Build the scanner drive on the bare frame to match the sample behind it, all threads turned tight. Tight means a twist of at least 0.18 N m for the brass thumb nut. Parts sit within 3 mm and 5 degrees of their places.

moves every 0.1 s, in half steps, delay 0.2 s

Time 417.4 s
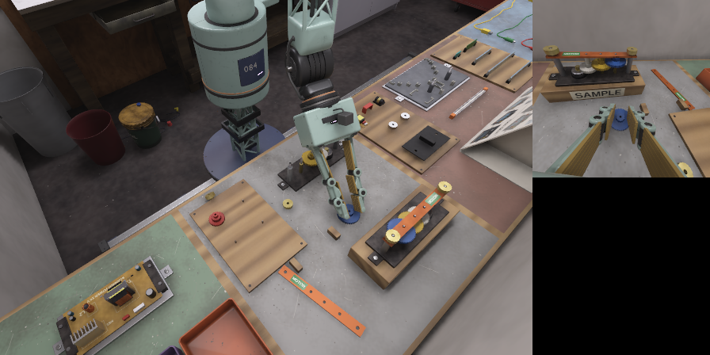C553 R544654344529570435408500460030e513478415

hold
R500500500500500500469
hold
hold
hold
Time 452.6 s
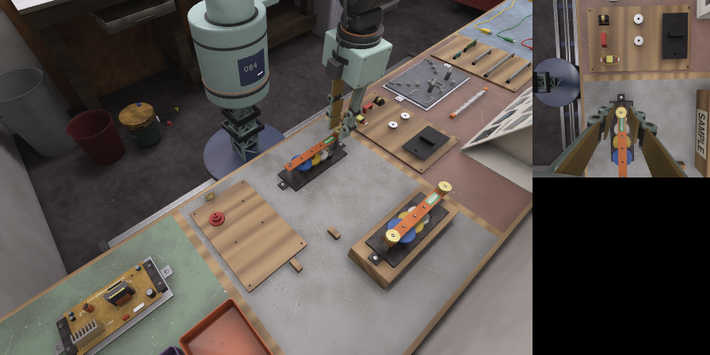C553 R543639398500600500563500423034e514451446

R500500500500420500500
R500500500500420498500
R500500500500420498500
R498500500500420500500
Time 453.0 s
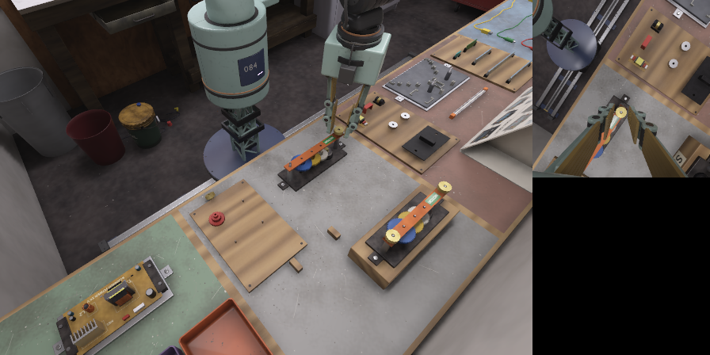C553 R544639398500600500598500481034e514451446

R500500500500426500500
R500500500500454500500
hold
hold
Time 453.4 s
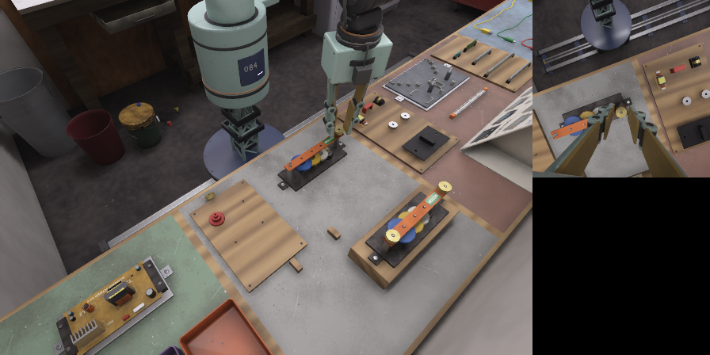C553 R543639398500600500595500532034e514451446

hold
R500500500500500500480
hold
hold
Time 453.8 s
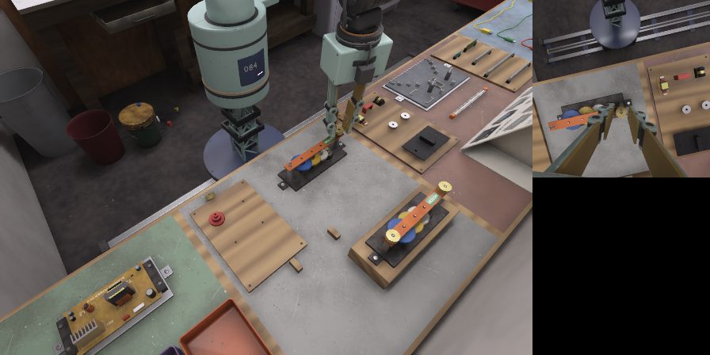C553 R543639398500600500595500532034e514451446

hold
hold
hold
R500500500500520500500
R500500500500552500500
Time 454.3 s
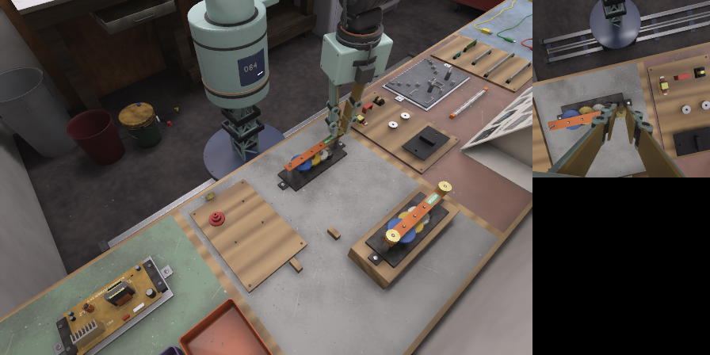C553 R543639398500600500595500532023e514451446

R500500500500574500500
R500500500500580500500
R500500500500580500500
R500500500500580500500
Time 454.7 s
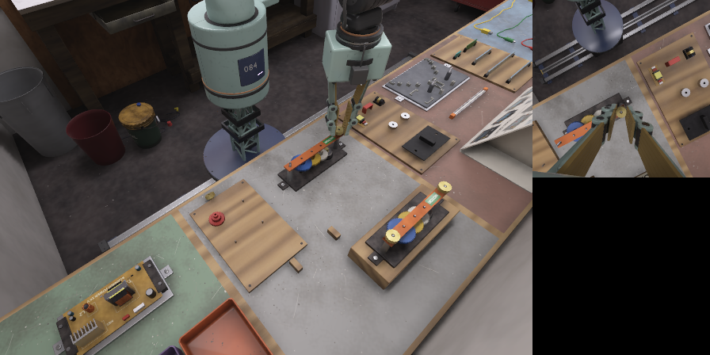C553 R543639398500600500599500483023e514451446

R500500500500580500500
R500500500500580500500
R500500500500580500500
R500500500500580500500
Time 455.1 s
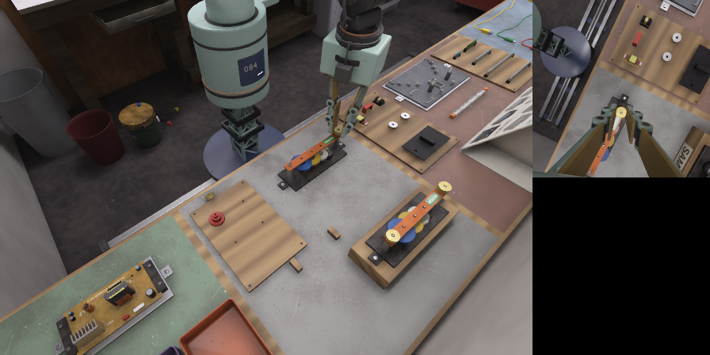C553 R543639398500600500571500429023e514451446

R500500500500580500500
R500500500500580500500
R500500500500580500500
R500500500500580500500
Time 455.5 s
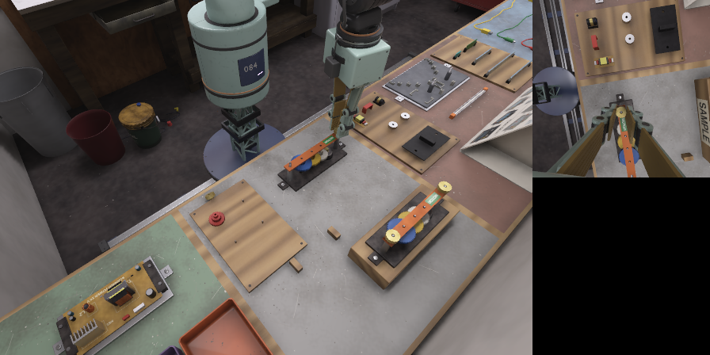C553 R543639398500600500524500403023e514451446

R500500500500580500500
R500500500500580500500
R500500500500580500500
R500500498500580500500
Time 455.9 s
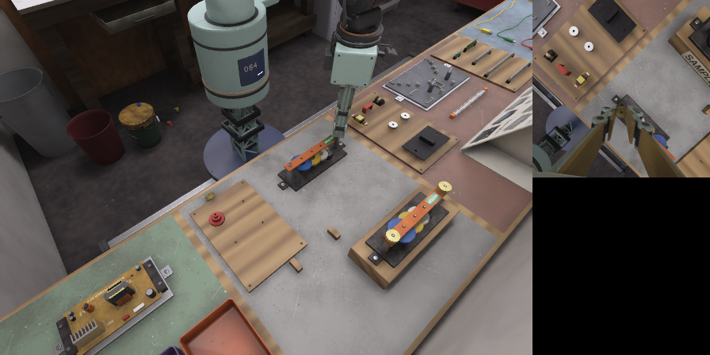C553 R543639398500600500463500407023e514451446

R500500498500580500500
R500500500500580500500
R500500500500580500500
R500500498500580500500
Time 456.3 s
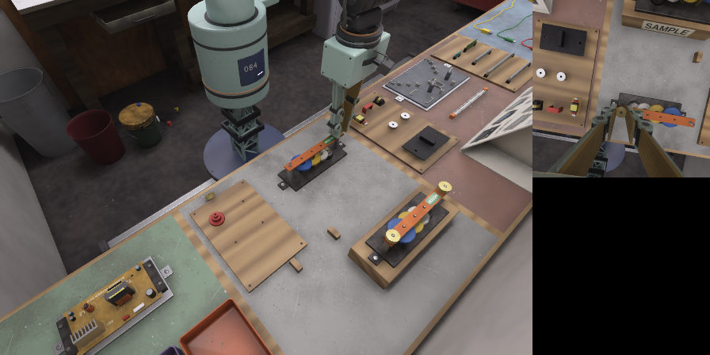C553 R543639398500600500416500446023e514451446

R500500498500580500500
R500500498500580500500
R500500500500580500500
R500500498500580500500
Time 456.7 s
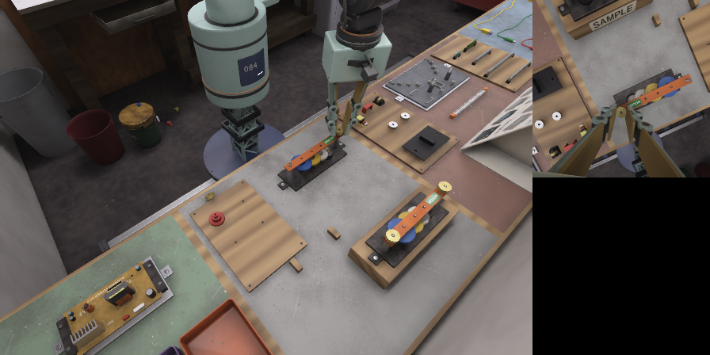C553 R543640398500600500400500504023e514451446

R500500498500580500500
R500500498500580500500
R500500498500580500500
R500500498500580500500
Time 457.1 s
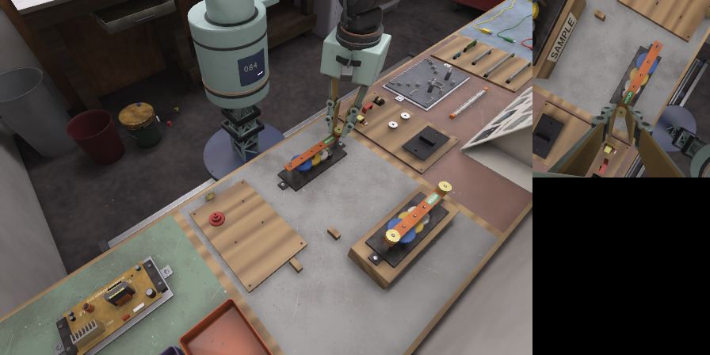C553 R543640398500600500421500561023e514451446

R500500498500580500500
R500500500500580500500
R500500500500580500500
R500500498500580500500
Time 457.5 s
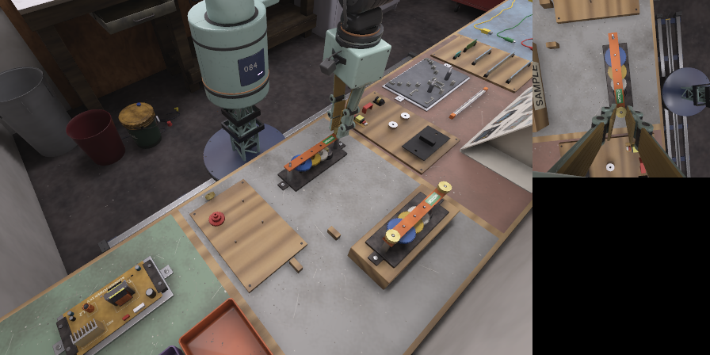C553 R543640398500600500471500596023e514451446

R500500498500580500500
R500500498500580500500
R500500500500580500500
R500500500500580500500
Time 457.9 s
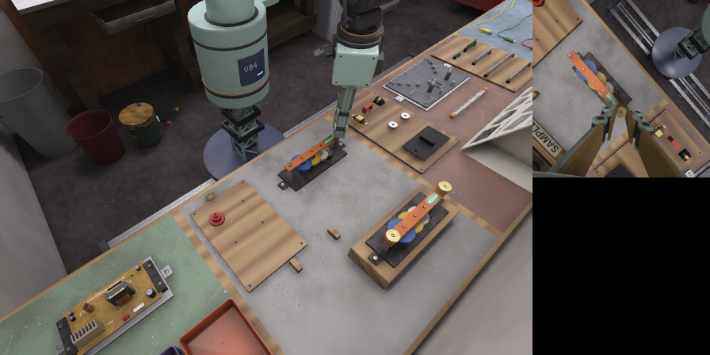C553 R543640398500600500539500592023e514451446

R500500500500562500500
R500500500500530500500
hold
hold
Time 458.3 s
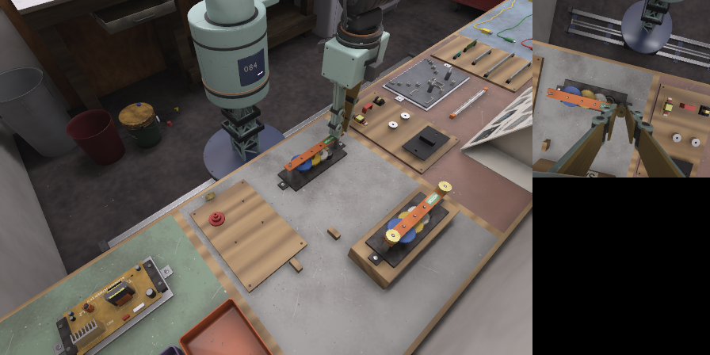C553 R543640398500600500574500567023e514451446

R500500500500498500511
hold
R500500500500500500500
hold
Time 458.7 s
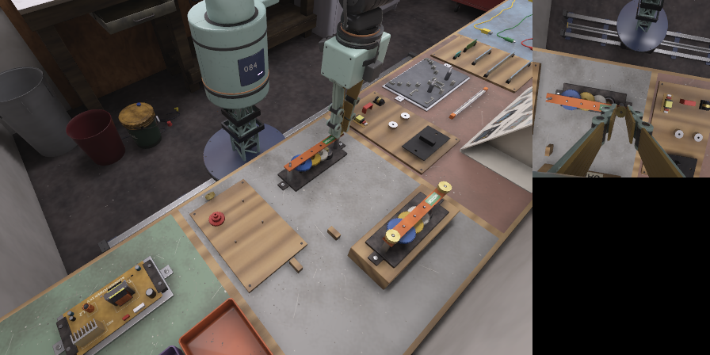C553 R543640398500600500574500567032e514451446

R500500500500494500500
R500500500500466500500
R500500500500436500500
R500500500500422500500
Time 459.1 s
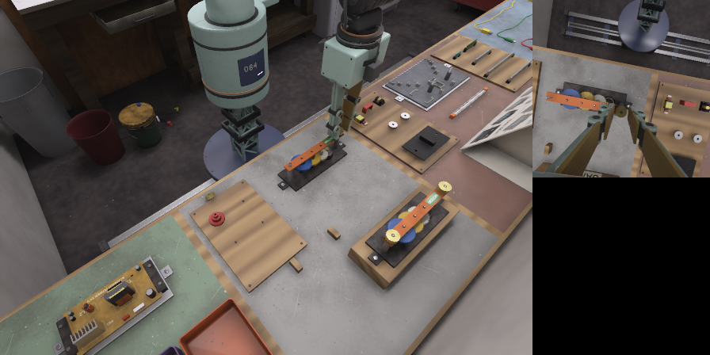C553 R543640398500600500561500579034e514451446

R500500500500420500500
R500500500500420500500
R500500500500420500500
R500500500500420500500
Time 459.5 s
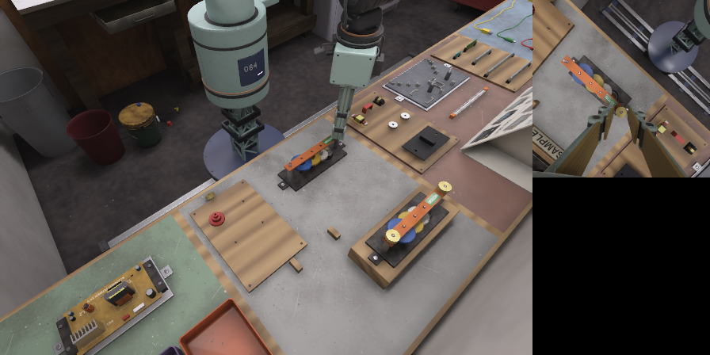C553 R543640398500600500512500599034e514451446

R500500500500420500500
R500500500500420500500
R500500500500420500500
R500500500500420500500
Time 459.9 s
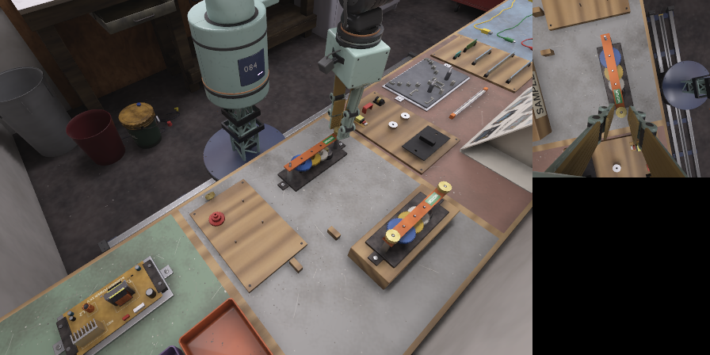C553 R543640398500600500445500584034e514451446

R500500500500420500500
R500500500500420500500
R500500500500420500500
R500500498500420500500
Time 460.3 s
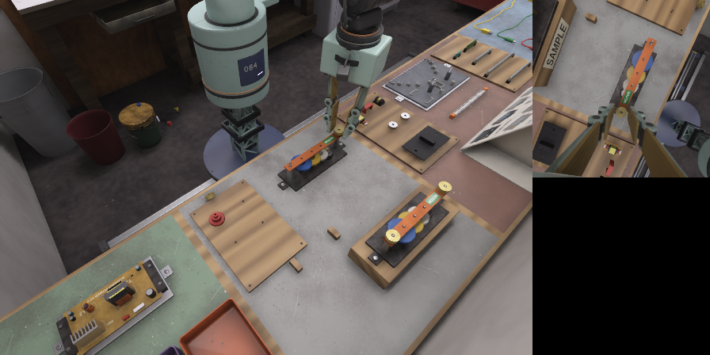C553 R543640398500600500407500537034e514451446

R500500498500422500500
R500500500500420500500
R500500502500420500500
R500500500500420500500
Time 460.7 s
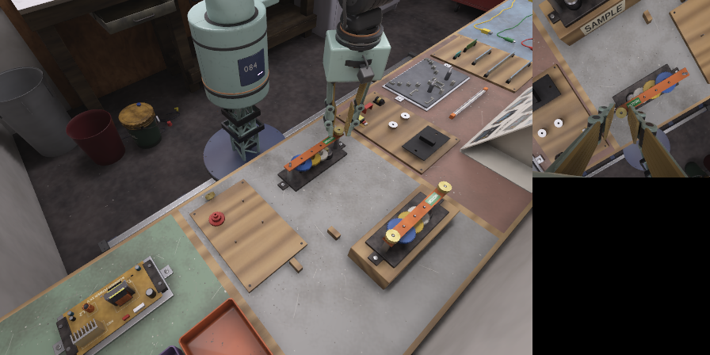C553 R543640397500600500401500484034e514451446

R500500500500420500500
R500500500500420500500
R500500500500422500500
R500500500500422500500
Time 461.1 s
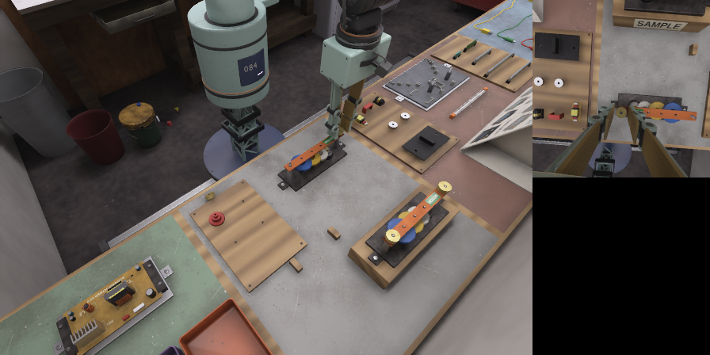C553 R543640398500600500429500429034e514451446

R498500500500420500500
R500500500500420500500
R500500500500420500500
R500500500500420500500
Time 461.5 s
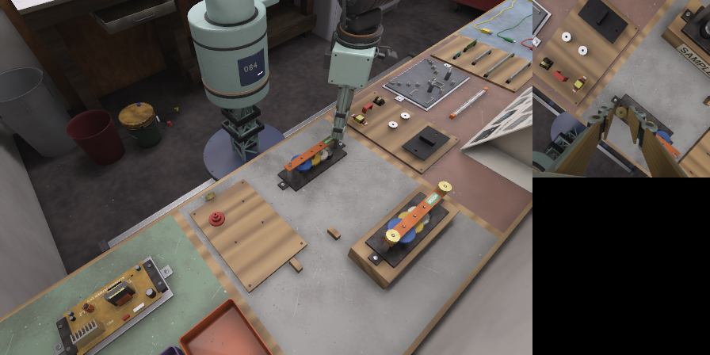C553 R543640397500600500483500401034e514451446

R500498500498420500500
R500500500498420500500
R500500500500422500500
R500500500500420500500
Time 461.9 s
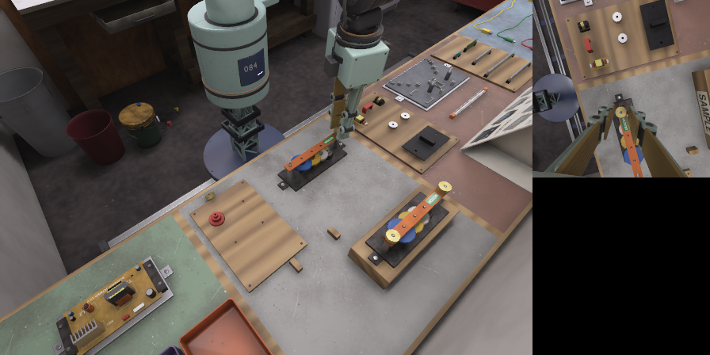C553 R543640398500600500550500413034e514451446

R500500500500420500500
R500500500500422500500
R500500500500420500500
R500500500500420500500
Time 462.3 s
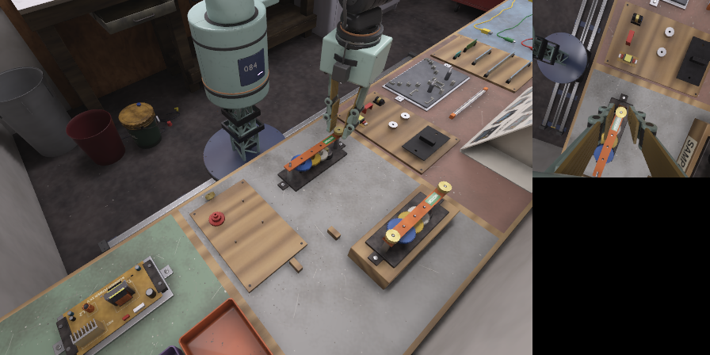C553 R543640397500600500587500451034e514451446

R500500500500420500500
R500500500500420500500
R500500500500426500500
R500500500500456500500
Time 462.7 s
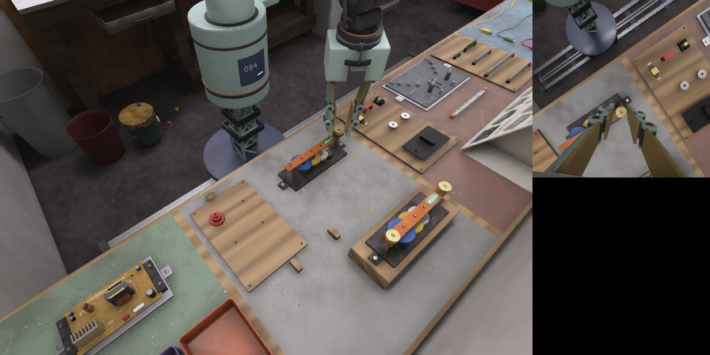C553 R543639398500600500598500518034e514451446

R500500500500486500500
hold
hold
R500500500500500500480
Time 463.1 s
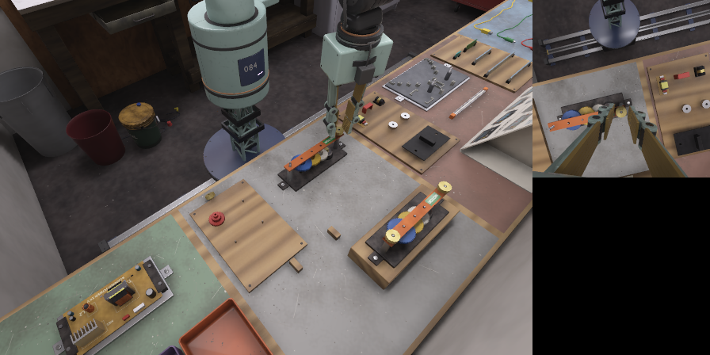C553 R543639398500600500595500531034e514451446

R500500500
hold
hold
hold
hold
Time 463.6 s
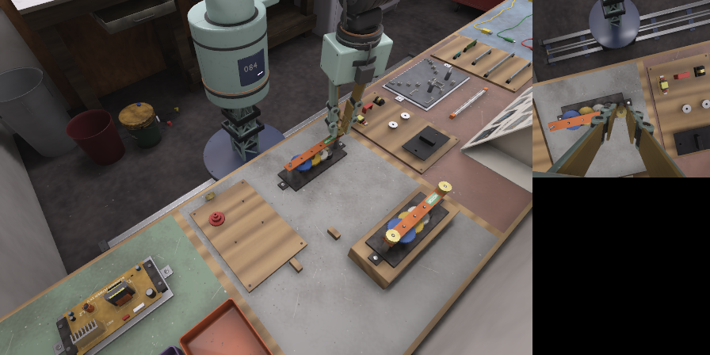C553 R543639398500600500595500531024e514451446

R500500500500506500500
R500500500500534500500
R500500500500566500500
R500500500500578500500
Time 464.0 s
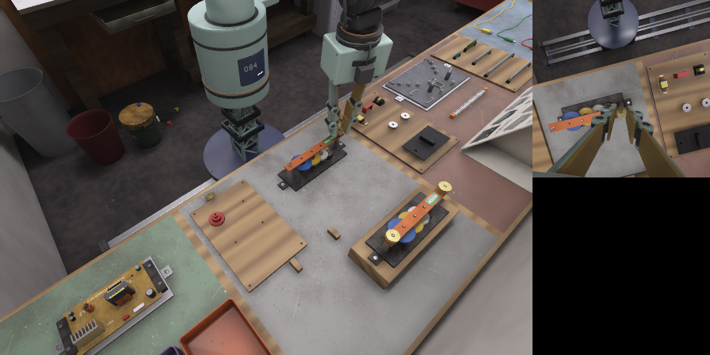C553 R543639398500600500598500520024e514451446

R500500500500580500500
R500500500500580500500
R500500500500580500500
R500500500500580500500
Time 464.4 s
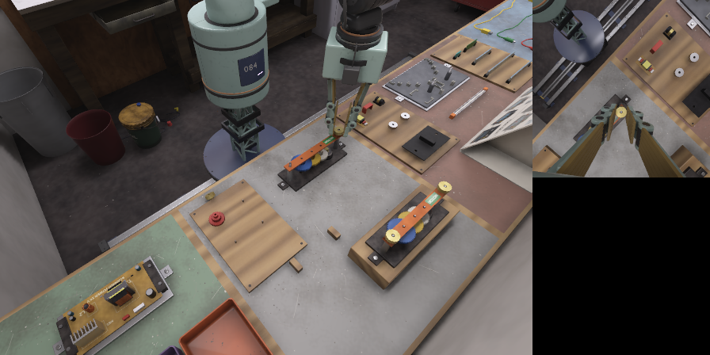C553 R543640398500600500588500453024e514451446

R500500500500580500500
R500500500500580500500
R500500500500578500500
R500500500500578500500
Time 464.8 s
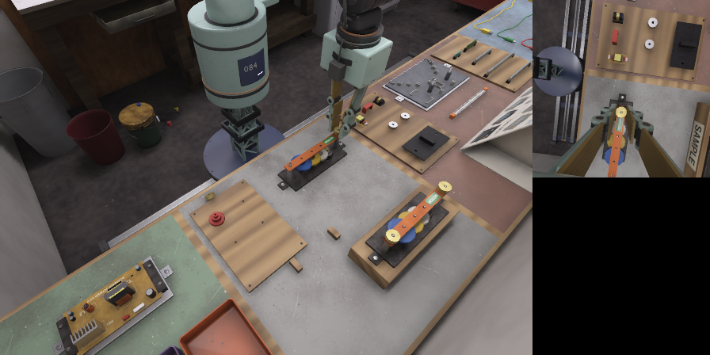C553 R543640398500600500545500411024e514451446

R502500500500580500500
R502500500500580500500
R502500500500580500500
R500500500500580500500
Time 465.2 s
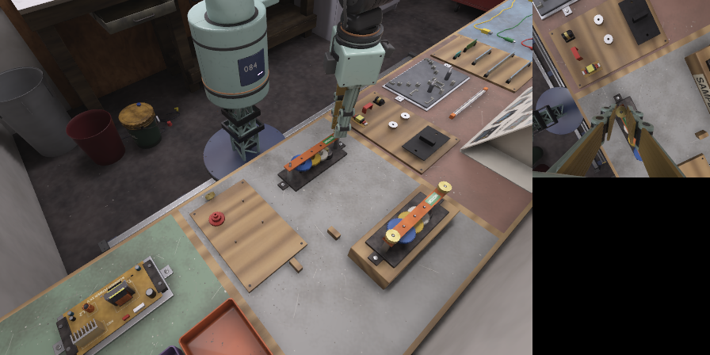C553 R543640398500600500493500400024e514451446

R500500500500580498500
R500500498500580500500
R502500498500580500500
R502500500500580500500
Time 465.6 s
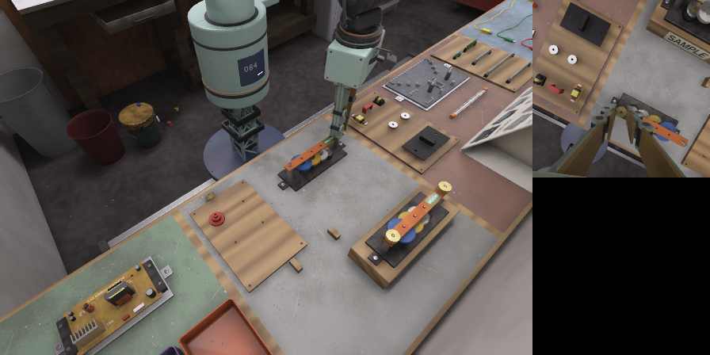C553 R543640398500600500430500428024e514451446

R500500500500580498500
R500500498500580500500
R500500498500580500500
R500500498500580500500
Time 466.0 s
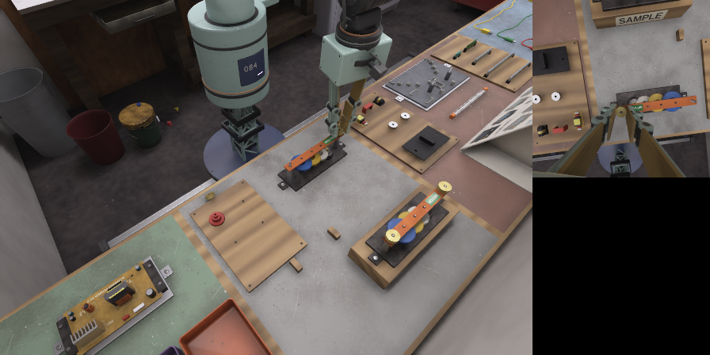C553 R543640398500600500402500482024e514451446

R500500498500578500500
R500500498500580500500
R500500498500580500500
R500500498498580500500
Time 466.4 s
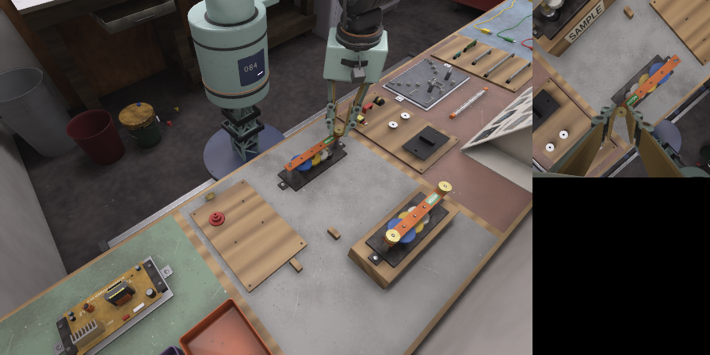C553 R543640398500600500406500535024e514451446

R500500498498580500500
R500500498500580500500
R500500498502578498500
R500500498500580500500
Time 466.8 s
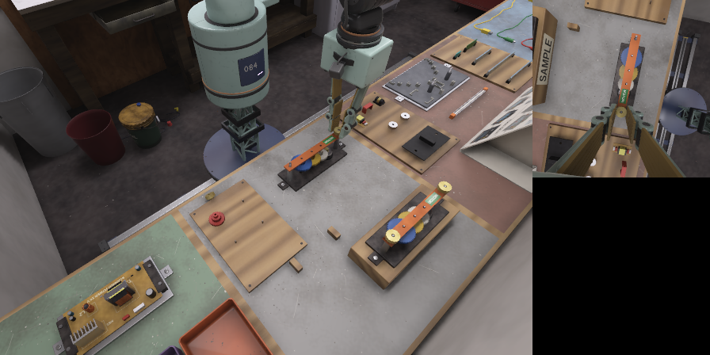C553 R543640398500600500444500583024e514451446

R500500498498582502500
R500500500498580502500
R500500500500578498500
R500500500500580498500
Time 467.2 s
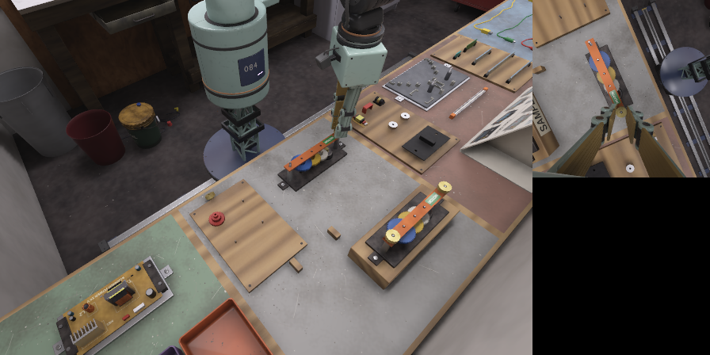C553 R543640398499600500502500600024e515451446

R500500498500580500500
R500500498500580502500
R500500500500576500500
R500500500500546498500
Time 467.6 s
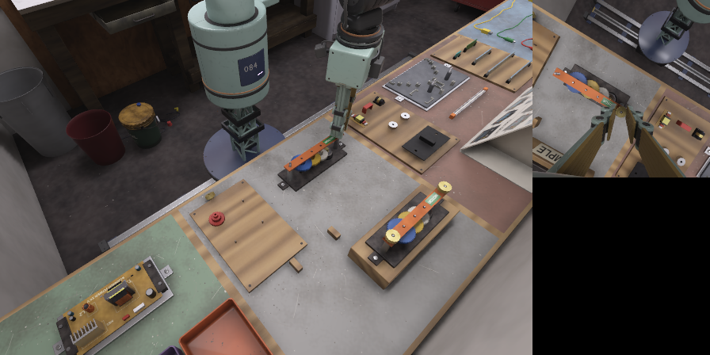C553 R543640398500600500559500581024e514451446

hold
R500500500500502500500
hold
hold
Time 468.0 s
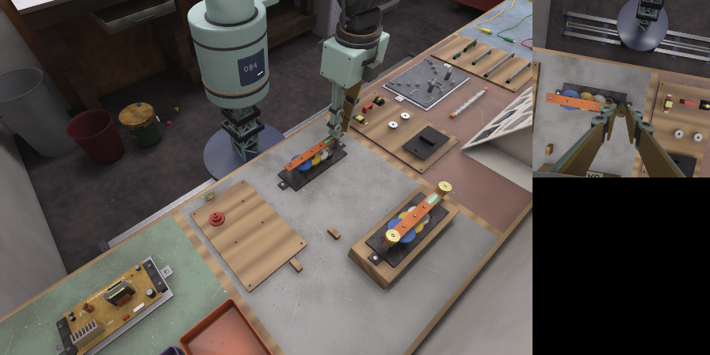C553 R543640398500600500575500566024e514451446

R500500500500500500510
hold
hold
hold
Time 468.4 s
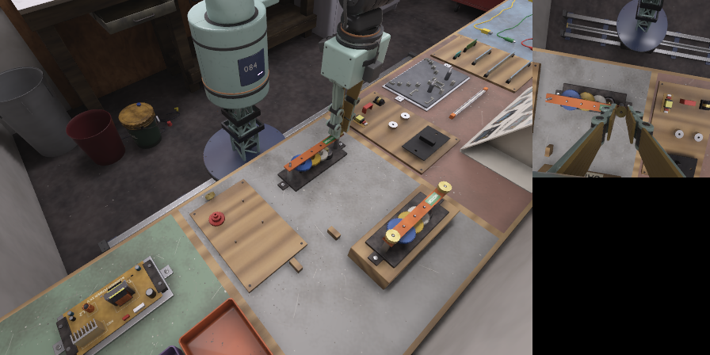C553 R543640398500600500575500566034e514451446

R500500500500494500500
R500500500500464500500
R500500500500434500500
R500500500500422500500
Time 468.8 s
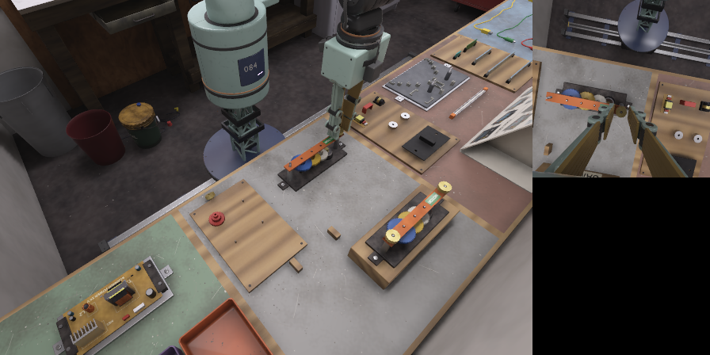C553 R543640398500600500561500579034e514451446

R500500500500420500500
R500500500500420500500
R500500500500420500500
R500500500500420500500
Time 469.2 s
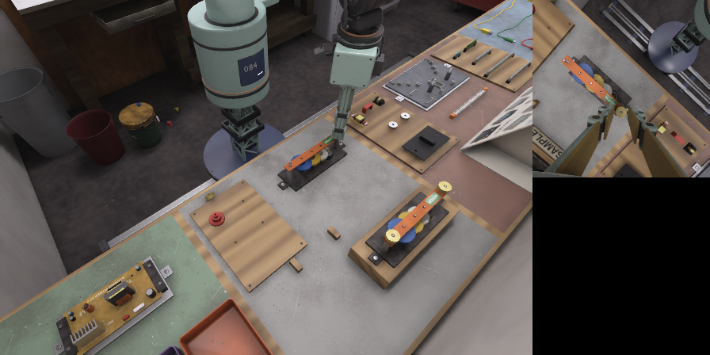C553 R543640398500600500512500599034e514451446

R500500500500418500500
R500500500500420500500
R500500500500420500500
R500500500500420500500
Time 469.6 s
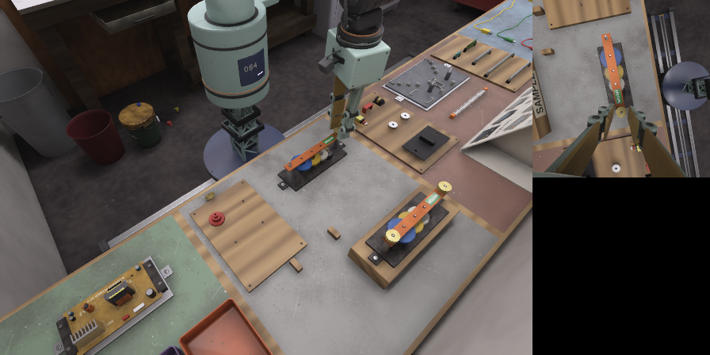C553 R543640398500600500451500587034e514451446

R500500500500420500500
R500500500500420500500
R500500500500420500500
R500500500500420500500
